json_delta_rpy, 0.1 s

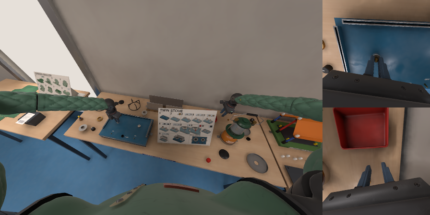R 729 -632 41, 2 14 -99, 99 -10 0, 30. L 692 338 77, 0 0 -100, -46 -89 0, 12. Base. Head -4 49. Camera 143 -7 858, 65 -4 -76, -7 -100 0

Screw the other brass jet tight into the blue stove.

{"left": {"rotation": {"roll": 0.1, "pitch": 0.0, "yaw": -0.8}, "grip": 0.08}}
